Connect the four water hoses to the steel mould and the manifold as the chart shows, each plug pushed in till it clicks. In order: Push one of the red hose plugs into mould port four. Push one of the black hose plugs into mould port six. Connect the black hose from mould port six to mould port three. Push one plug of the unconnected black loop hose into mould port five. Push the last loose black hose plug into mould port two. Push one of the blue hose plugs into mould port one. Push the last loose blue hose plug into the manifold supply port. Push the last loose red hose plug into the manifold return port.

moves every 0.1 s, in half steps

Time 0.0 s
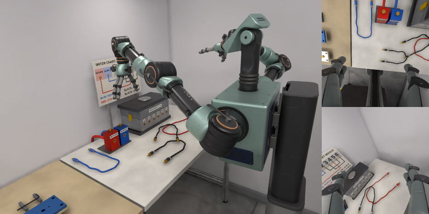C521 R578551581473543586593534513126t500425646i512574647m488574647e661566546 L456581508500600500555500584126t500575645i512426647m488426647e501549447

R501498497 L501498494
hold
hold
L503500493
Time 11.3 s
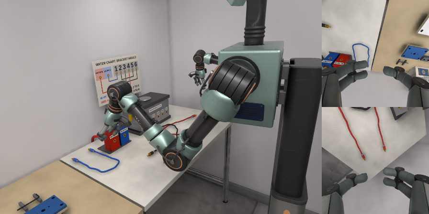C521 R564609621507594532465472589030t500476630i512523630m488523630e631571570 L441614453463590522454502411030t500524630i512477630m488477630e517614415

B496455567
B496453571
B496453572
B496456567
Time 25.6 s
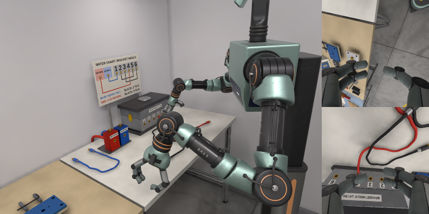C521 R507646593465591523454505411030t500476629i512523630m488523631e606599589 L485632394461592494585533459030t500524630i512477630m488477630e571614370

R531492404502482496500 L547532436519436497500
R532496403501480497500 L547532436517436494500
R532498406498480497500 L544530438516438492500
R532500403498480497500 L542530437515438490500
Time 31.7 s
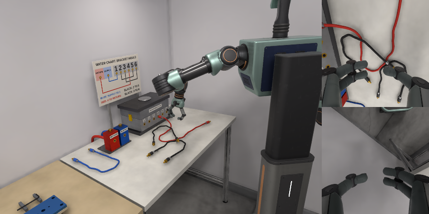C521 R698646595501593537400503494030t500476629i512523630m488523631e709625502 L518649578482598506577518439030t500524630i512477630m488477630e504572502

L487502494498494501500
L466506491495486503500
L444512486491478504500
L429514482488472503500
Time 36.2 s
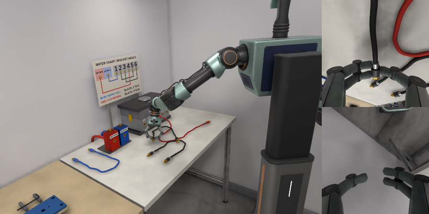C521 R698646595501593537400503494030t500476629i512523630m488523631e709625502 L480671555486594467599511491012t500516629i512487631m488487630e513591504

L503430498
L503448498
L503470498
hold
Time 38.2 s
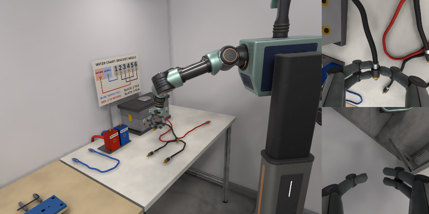C521 R698646595501593537400503494030t500476629i512523630m488523631e709625502 L485660571477597496589519459012t500516629i512487631m488487630e503570502

L521492555519540507500
L523492557518542510500
L527492561515544512500
L529492563513544513500
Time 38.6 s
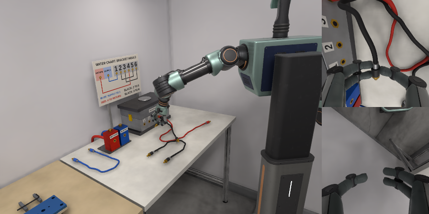C521 R698646595501593537400503494030t500476629i512523630m488523631e709625502 L489659584473595515571530437012t500516629i512488631m488487630e505576501

L531494566511546514500
L535496568507548515500
L539496568501550513500
L544496572497552514500
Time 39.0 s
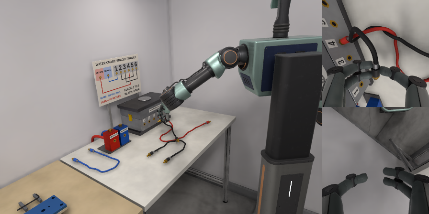C521 R698646595501593537400503494030t500476629i512523630m488523631e709625502 L496659599472591530542539418012t500516629i512488630m488487630e514592503

L547500572494552516500
L549502573491554515500
L552502569488552515500
L555502567488552515500
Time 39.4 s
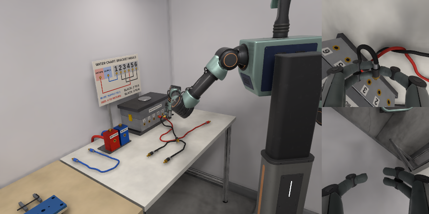C521 R698646595501593537400503494030t500476629i512523630m488523631e709625502 L507659615475591534503536407012t500516629i512488631m488487630e528608516

L560506564488552515500
L562508560485552514500
L564510559484552515500
L560512559484550515500
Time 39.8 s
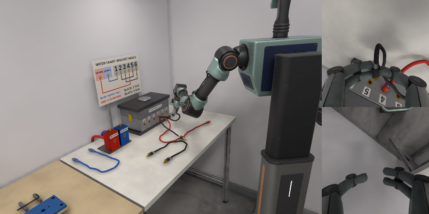C521 R698646595501593537400503494030t500476629i512523630m488523631e709625502 L520661629479592533464524410012t500516629i512488631m488487630e543615531

L546516568484550513500
L525518572486546511500
L499514558491530508500
L483508537495514503500
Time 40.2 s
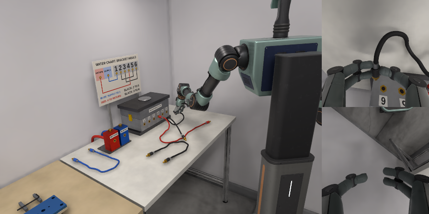C521 R699646595501593537400503494030t500476629i512523630m488523631e709625502 L526665643481594530436511424012t500516629i512488631m488487630e552612548

L482502516
L492500505
hold
hold
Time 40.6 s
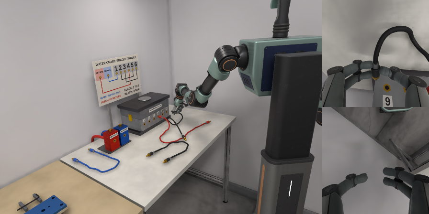C521 R698646595501593537400503494030t500476629i512523630m488523631e709625502 L523666646481594529435510425012t500516629i512488631m488487631e552609551

hold
hold
hold
hold
L498496497
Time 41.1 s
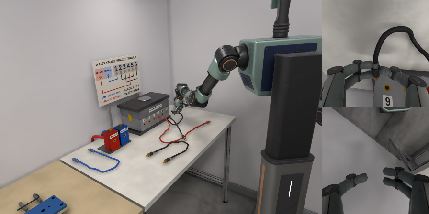C521 R698646595501593537400503494030t500476629i512523630m488523631e709625502 L523666646481594529435511425012t500516629i512488631m488486631e552609551

hold
hold
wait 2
L502498496499500498500
hold
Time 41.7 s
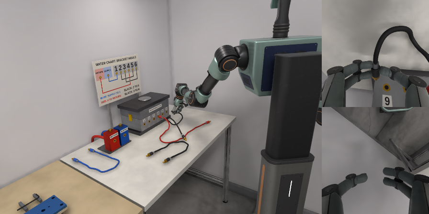C521 R698646595501593537400503494030t500476629i512523630m488523631e709625502 L523666646482594529435511425012t500516629i512488631m488486631e552609551

L503498498499498498500
hold
hold
hold
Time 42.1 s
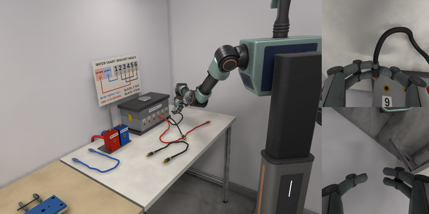C521 R698646595501593537400503494030t500476629i512523630m488523631e709625502 L523666646482594528436510424012t500516629i512488631m488486631e552609551

L494496494t500487493i500511493m500513493
L486496490
L477498484500498500500
L472498482
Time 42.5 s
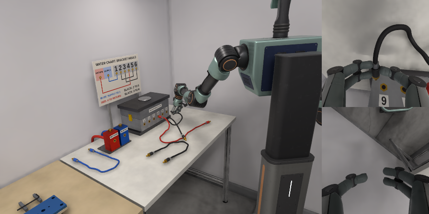C521 R698646595501593537400503494030t500476629i512523630m488523631e709625502 L521666644482594528436511424012t500516629i512488631m488487631e550609550

L476498485500498500500
L484498489
L491498494
L495498496
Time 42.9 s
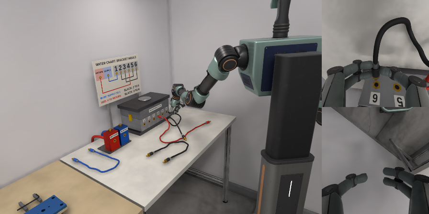C521 R698646595501593537400503494030t500476629i512523630m488523631e709625502 L517666642482594528437511423012t500516629i512488631m488487631e547609549

hold
L501496497
hold
hold
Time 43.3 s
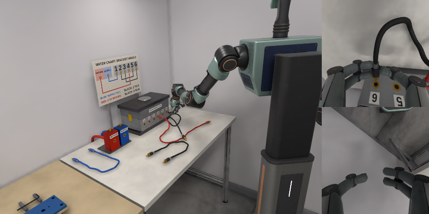C521 R698646595501593537400503494030t500476629i512523630m488523631e709625502 L516666642482594528437510423012t500516629i512488631m488487631e547609549

L488498508502498503500
L476498515
L479496516501498502500
L483496511
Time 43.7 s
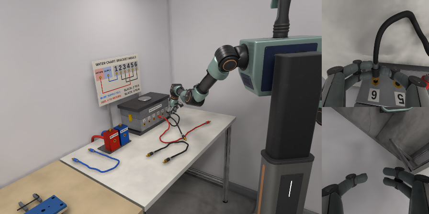C521 R698646595501593537400503494030t500476629i512523630m488523631e709625502 L513666644480594529437510423012t500516629i512488631m488487631e547606552

L487496509
L485496507
L484496508
L480496513
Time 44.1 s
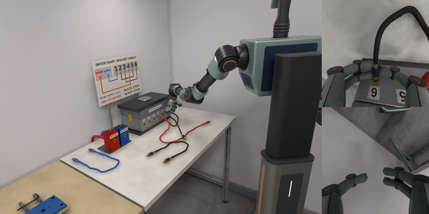C521 R699646595501593537400503494030t500476629i512523630m488523631e709625502 L510666647480594528437510423012t500516629i512488631m488487630e546604555

L476496515
L476496515
hold
hold
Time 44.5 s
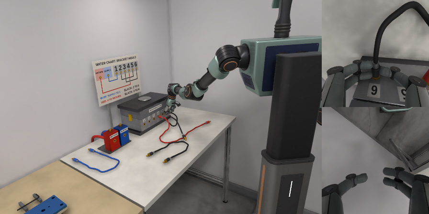C521 R699646595501593537400503494030t500476629i512523630m488523631e709625502 L508666648480594528438510422012t500516629i512488630m488487630e546600558

L492496503t500486492m500512494
L499496498
L504496495
L507496493
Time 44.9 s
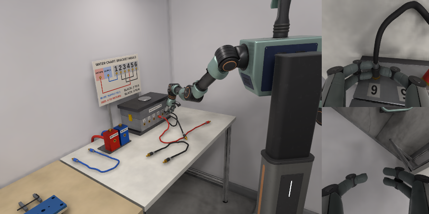C521 R698646595501593537400503494030t500476629i512523630m488523631e709625502 L508666648480594529437510423012t500516629i512488630m488487631e546602556

L507496493
Lt500487492i500510494m500511494
Lt500486491i500511494m500512493
hold
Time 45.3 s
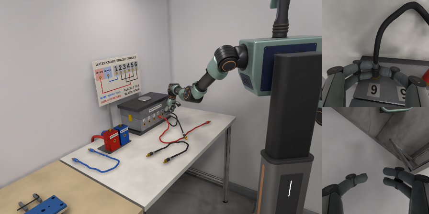C521 R698646595501593537400503494030t500476629i512523630m488523631e709625502 L508666648480594529438510423012t500516629i512488630m488487631e546603556

hold
hold
hold
Lt500489494i500508495m500510495
Lt500496498i500503498m500503498
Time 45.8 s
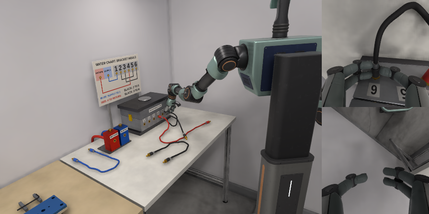C521 R698646595501593537400503494030t500476629i512523630m488523631e709625501 L508666648480594529438510423012t500516629i512488631m488487631e546603556

Lt500501500i500499500m500499500
Lt500502500i500498500m500498500
Lt500504500i500497500m500496500
Lt500504500i500496500m500495500
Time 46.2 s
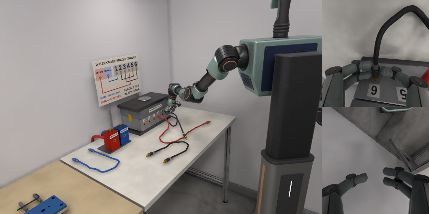C521 R698646595501593537400503494030t500476629i512523630m488523631e709625501 L509666647480594529437510423018t500519630i512485631m488484631e546603555

Lt500508500i500491500m500492500
Lt500505500
L501498497
Li500498500
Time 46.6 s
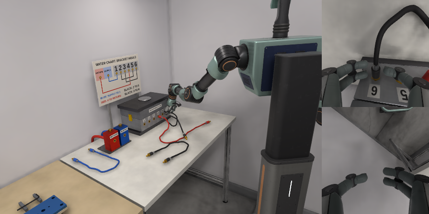C521 R698646595501593537400503494030t500476629i512523630m488523631e709625502 L509666647480594529437510423031t500525629i512477631m488477631e546603555

hold
hold
L502494496t500499500
L507478493
L515458486502498499500
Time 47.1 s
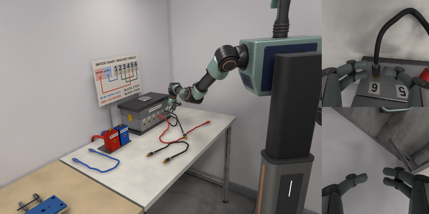C521 R698646595501593537400503494030t500476629i512523630m488523631e709625502 L510663647480594529438510423030t500524629i512477631m488477631e546604554

L525438472505490497500
L529430457508478495500
L528444444514462489500
L523462433519448481500
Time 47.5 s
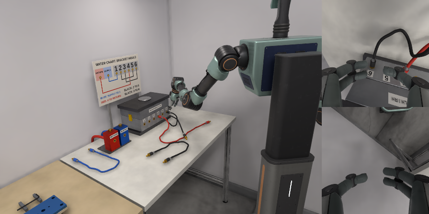C521 R698646595501593537400503494030t500476629i512523630m488523631e709625502 L516651637479592532456520413030t500524629i512477631m488477631e542609543

L521476429521442477500
L518482429521440477500
L517486430518440476500
L518488429517438475500
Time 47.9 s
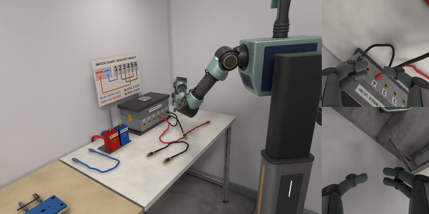C521 R698646595501593537400503494030t500476629i512523630m488523631e709625502 L519647622479591537502538407030t500524629i512477631m488477631e534611525

L519492430515440476500
L518494431513440475500
L518496431513438475500
L518498431511438476500
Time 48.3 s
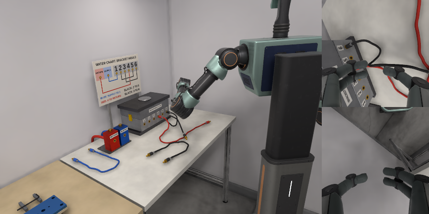C521 R698646595501593537400503494030t500476629i512523630m488523631e709625502 L523646608478591536548542423030t500524629i512477631m488477631e525605510

L518504431508438476500
L518508431504438473500
L517512434501438476500
L515514438498440478500
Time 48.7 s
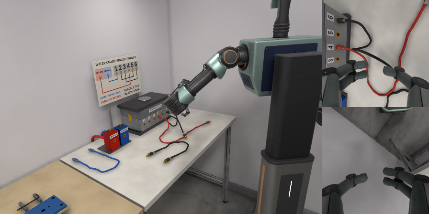C521 R698646595501593537400503494030t500476629i512523630m488523631e709625502 L526649593480593529583532455030t500524629i512477631m488477631e517596501

L516520440493442478500
L515526445489446479500
L514530448485448481500
L514534448483448485500
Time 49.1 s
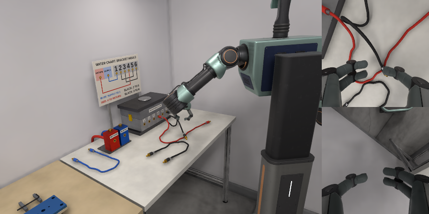C521 R698646595501593537400503494030t500476629i512523630m488523631e709625502 L529655582485598514598517490030t500524629i512477631m488477631e516594498

L512544449482450488500
L511550455482454490500
L510550467487466494500
L507542481493482497500
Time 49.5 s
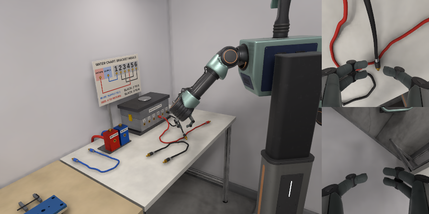C521 R698646595501593537400503494030t500476629i512523630m488523631e709625502 L531666573489599499598511517030t500524629i512477631m488477631e523602496

L502526492497494499500
hold
L502500499500500500500
hold
L501498497
